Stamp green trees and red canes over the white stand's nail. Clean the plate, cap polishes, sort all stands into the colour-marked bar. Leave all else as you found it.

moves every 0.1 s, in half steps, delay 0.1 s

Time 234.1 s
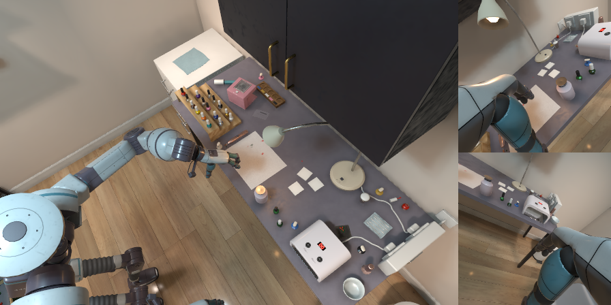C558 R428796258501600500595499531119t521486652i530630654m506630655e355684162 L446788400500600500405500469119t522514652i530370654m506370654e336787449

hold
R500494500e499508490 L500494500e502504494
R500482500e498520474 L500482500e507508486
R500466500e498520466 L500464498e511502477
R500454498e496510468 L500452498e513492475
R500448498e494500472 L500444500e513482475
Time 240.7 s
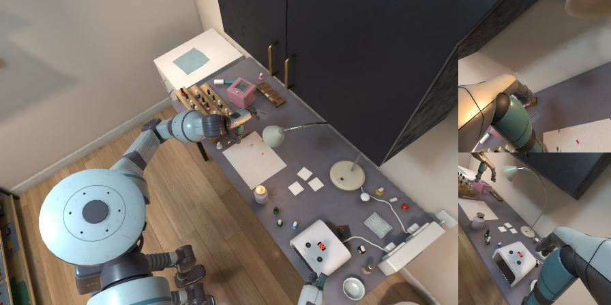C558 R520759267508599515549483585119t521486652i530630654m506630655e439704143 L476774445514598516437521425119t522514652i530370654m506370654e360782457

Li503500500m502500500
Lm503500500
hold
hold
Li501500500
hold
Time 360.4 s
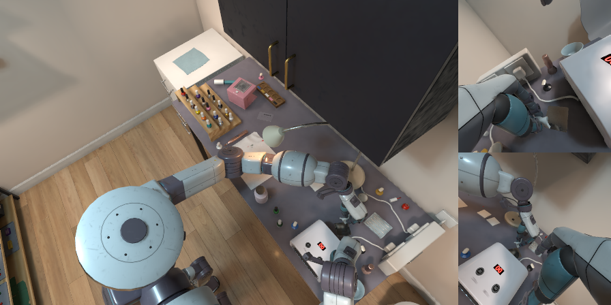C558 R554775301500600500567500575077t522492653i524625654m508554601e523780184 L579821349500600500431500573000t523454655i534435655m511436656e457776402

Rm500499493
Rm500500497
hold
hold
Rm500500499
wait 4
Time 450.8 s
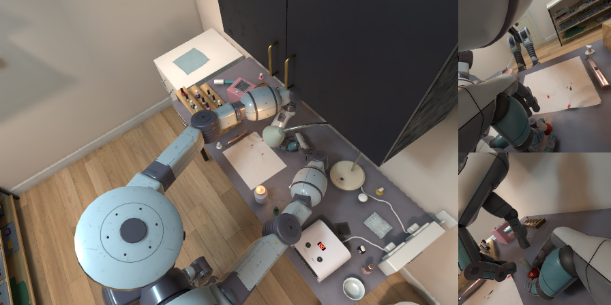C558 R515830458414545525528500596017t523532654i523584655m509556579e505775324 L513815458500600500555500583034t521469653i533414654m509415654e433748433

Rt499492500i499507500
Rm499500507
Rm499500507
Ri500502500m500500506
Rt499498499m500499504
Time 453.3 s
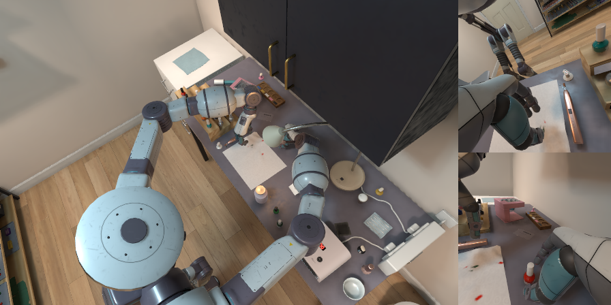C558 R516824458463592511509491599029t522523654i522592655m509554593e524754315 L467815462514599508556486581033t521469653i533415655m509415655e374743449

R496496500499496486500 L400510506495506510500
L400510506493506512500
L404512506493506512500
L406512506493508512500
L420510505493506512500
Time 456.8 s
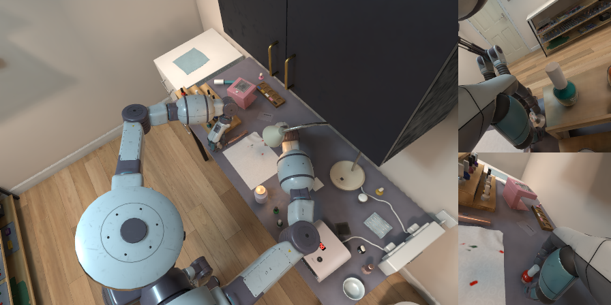C558 R515823458501600508499492600025t522527653i522590654m509554593e519768314 L432830461500600500564500577028t522467653i533418654m509418654e354743447

R488498501498494464500t500501500i500498500m500500501e507456514 L500504500t500496500i500504500m500504500
R490498501498494464500t500503500i500498500m500500499e501468516 L498504500t500497500i500504500m500504500
R490500503498494464500t499499501i499502501m500500501 Lt500496500i500504500m500504500
R492502500498494464500t499503500i500498500 L500502500t500496500i500504500m500504500
R492498500498496464500t500503500i501496500 Li500504500m500504500
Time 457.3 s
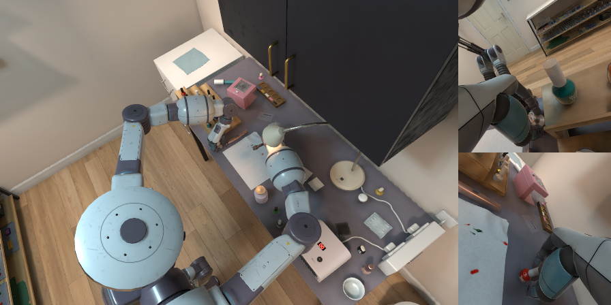C558 R513823458533594507493495600022t521529653i522588655m509554592e521758317 L432831461500600500564500577017t522461653i533424654m509424654e354743447

R492500500496496466500t500504500 Lt500496500i500504500m500499500
R494502502496496472500i500496500 L500504500t500495500i500505500m500499500
R496502502499496478500t500503500e489508511 Lt500494500i500505500
Rt501508498i501493499m500500497 Lt500494499i500506499
R498500500500500496500t500500499i500499500m500500501 Lt500492499i500508499
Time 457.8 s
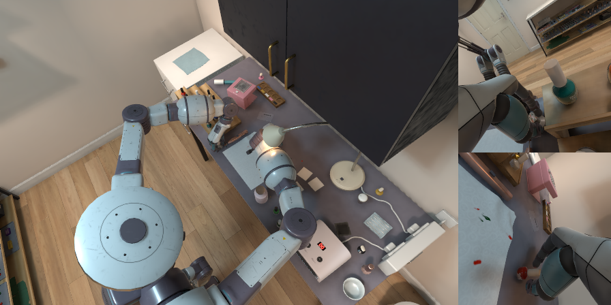C558 R513822458555583506489500599012t522536653i523582654m509554592e518757320 L432830461500600500564500577013t521459654i534427656m509424654e354743447

R502500500t500498500m500500501 Lt500492499i499508499
Rt499498501i499502501
R500502500t500502501i500497501 Lt500495499i498505499m500501500
Rt500504500 Lt501489497i498508497m500503499
Rt500505500i501494500 Lt502483495i498511496m500506498
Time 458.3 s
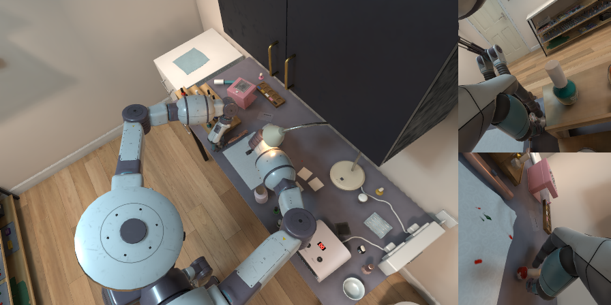C558 R513822458556583506489500599010t522537653i523580655m509554593e518757320 L432830461500600500563500577009t521457654i534430656m509425654e354743447

Rt500505500i501493500 Lt503480493i497512495m499507497
Ri501493500
Rt500504500i501493500
Rt500501500i501497499 Lt503482494
Rt500507498i501492497m500500498
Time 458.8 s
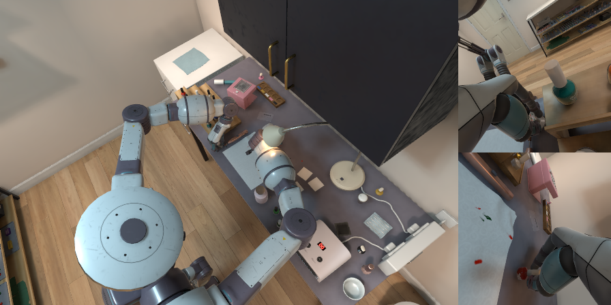C558 R513822458556583506489500599002t522541654i524573656m509554593e518757320 L432830461500600500564500577007t520455653i534429656m508425654e354743447

Rt501513496i502487495m500499496
Rt502517494i503484494
Rm500500496
Ri503484494m500500496
Rm500500496
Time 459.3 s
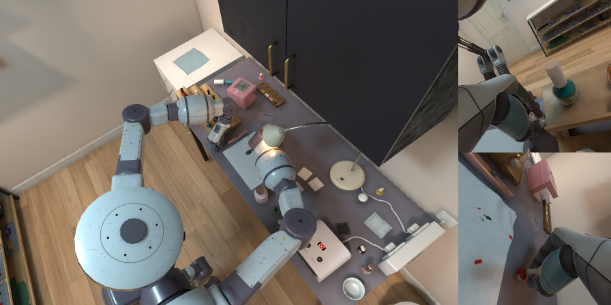C558 R513822458556583506489500599000t522543652i525571655m509554587e518757320 L432830461500600500564500577007t520455653i534429656m508425654e354743447

Rm500500496
R504500500 L500504500
R514496497m500500496 L500488500
R529490490 L502468498500498500500
R549490479 L509446487500488500500t504487496i498511496m500502499
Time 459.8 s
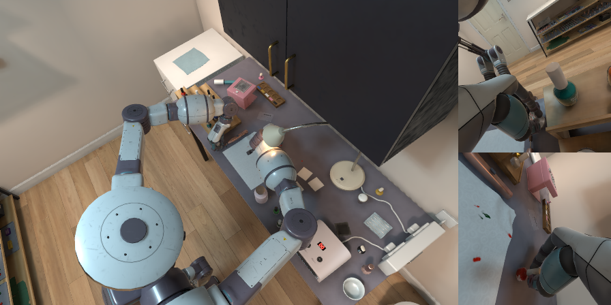C558 R516821457556583506489500599000t521543652i526571655m509554581e520757319 L432827461500600500563500577000t519449652i533432655m508430652e353743447

R564492468m500501498 L519436477500478500500t503493498i499507498m501500500
R576496461e541490453 L527444478500468500500t503492497
R580496457e543488451 L531458486500464500500t503490497i498508498m500501500
R581494453t503515496m500501499e543488445 L532474496498462500500t503489496i498509497m500502499
R575492447e542490441 L534482502498460500500t503488496m500503499
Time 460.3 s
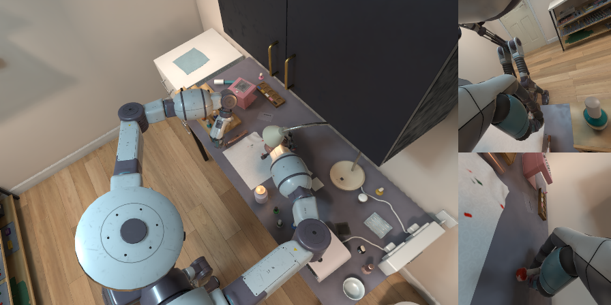C558 R533820448556583506489500599000t521543652i526571655m509555579e528755310 L438815457500600501543499590000t520449652i534433655m509429653e352740447

R569488444e542488439 L534486504498460500500t503487496i498510496
R557488442500502502500e538490442 L534486502500462498500
R547484447e533488446 L534486504500462498500m500504499
R541482449500502500500e529488450 L534486504500462498500
R544480439e532484440 L534486502500462498500
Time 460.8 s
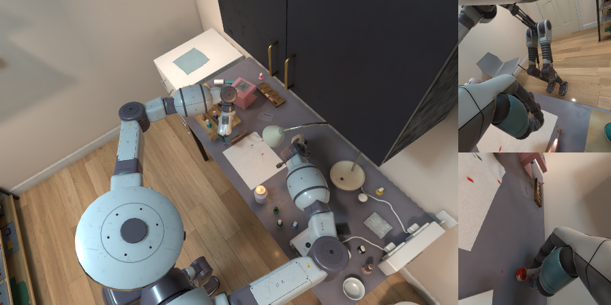C558 R549816432556583506490499599000t522543653i526571655m509556579e539752291 L448811458499600500505500600000t520448652i535435654m509429653e353740447

R553476425498502500500e536482428 L534486504500462498500
R559468414498504500500e537476418 L534486504500460498500
R557466412e535474414 L534488506500460500500
R559464412500504500500t504515495e531474412 L531490512500462500500
R561466414e527474412 L531492520500462498500
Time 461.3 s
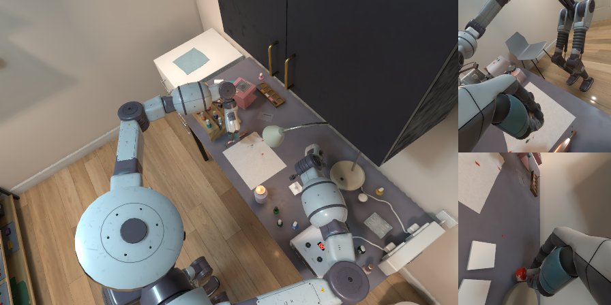C558 R563808410556582505492500600000t522543653i526571655m509556579e548746269 L457807459499600500470500595000t520448652i535435654m509429653e353739447

R567472416e521476419 L530494528500462498500
R571478419498502502500e517476421 L528496532502462498500
R579482423e514476427 L528496534502462498500
R582490427500502502500e510482431 L526500534500460498500
R586490429500504500500e506484436 L528498536500460498500
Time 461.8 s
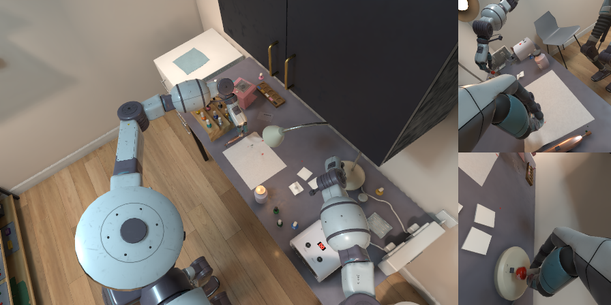C558 R582802389556583504494500600000t523543653i526571655m509556579e552740248 L465806467500600499439500579000t520448652i535435654m509429653e352739447

R588492430e504482442 L528498536502462500500
R590494434 L528498536502462500500
R592498436498502500500 L526500536502462500500e498490500
R595504444 L528498536502462498500
R597510452500502500500 L528496536502462498500
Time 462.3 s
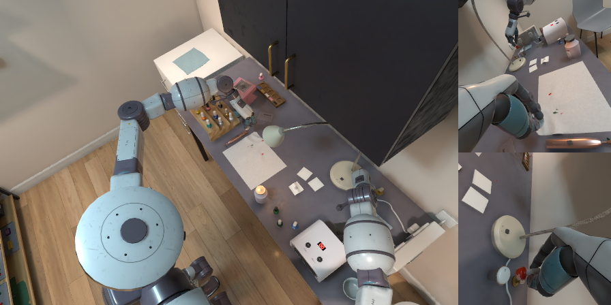C558 R606801372556583502496500600000t523543653i526571655m509556579e553737236 L473805477500600499415500553000t520448652i535435654m509429653e353737448

R600520460 L528500536502462500500
R602524468500502500500 L528500538502462500500
R603528474500502500500e499508522 L528500536502460498500
R597528476e500510528 L528498536502460498500
R579530483500502498500e498518530 L526498538502462500500
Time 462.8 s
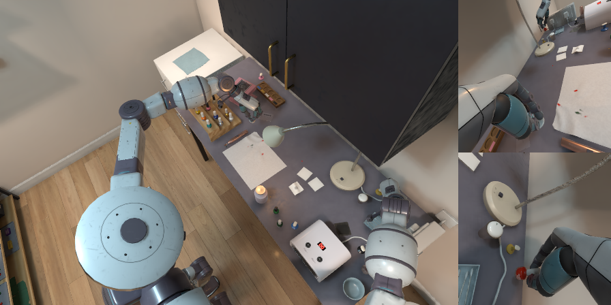C558 R633808363555583501497500600000t523543653i526571655m509556579e553739239 L480805486500600499402500520000t520448652i535435654m509429653e355737448

R557538488e496526528 L527500542502462500500
R542542493e496526526 L527504548502462500500
R530538498e495524524 L525506553502462500500
R516524499e497516514 L525506555502462500500
Re498506504 L526506557502462500500
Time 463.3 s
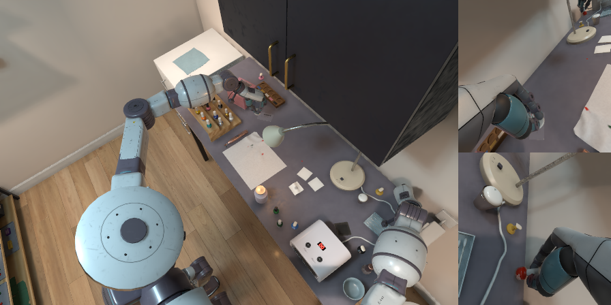C558 R643817361556583501498500600000t523543653i526571655m509556579e552745245 L488805499500600499401499485000t520448652i535435654m509429653e361737449

L524508559502460500500
R500500500 L524510559504460500500
L524508561504462500500
L524510561504462500500
L524510561502462502500
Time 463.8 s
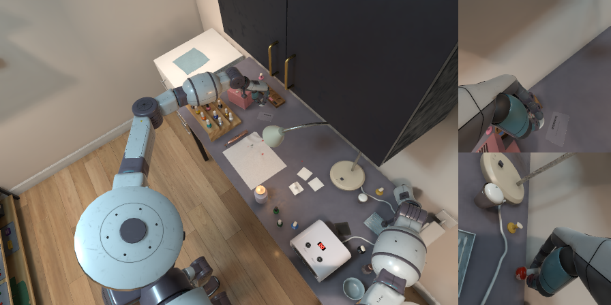C558 R644817361556583501498500600000t523543653i526571655m509556579e552746245 L494807515500600499413500452000t520448652i535435654m509429653e372737450

L524510561502460502500
L526508561504460500500e558496500
L524508561504462500500
L524506561504462502500
R500498500 L524510559502462502500
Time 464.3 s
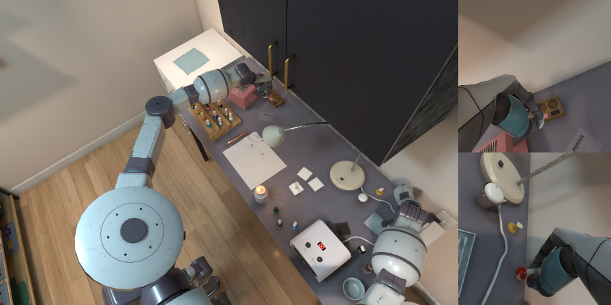C558 R643817361556583501498500600000t523543653i526571655m509556579e552746245 L501809530501600499435499424000t520448652i535435654m509429653e388738449

L526514559502462502500
L526520557504464502500
Rt504516495i501485495 L527526548504468502500
L525534541504474502500
L522538533504478502500
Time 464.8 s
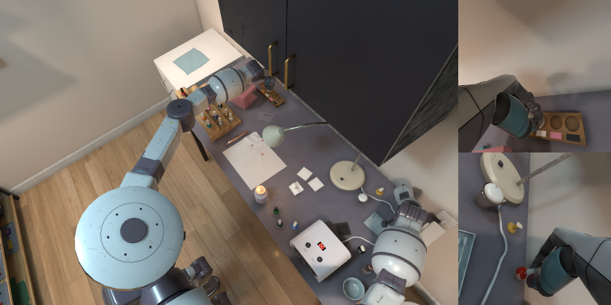C558 R643817361556583501498500600000t524543653i524572655m509556579e552746245 L507815543501600498460499408000t520448652i535435654m509429653e412741443

L518536527504482504500
L511522515
Rt501514495i503484494 L504508504502496502500
hold
hold
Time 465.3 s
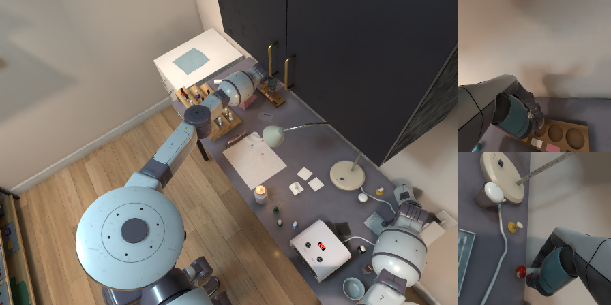C558 R644817361556583501498500600000t525544653i525571655m509556578e552746245 L510820547500600499468500405000t520448652i535435654m509429653e426745438

hold
hold
R502506500 L496508498
R500510500t500515496 L486518495
R498514500 L482526495
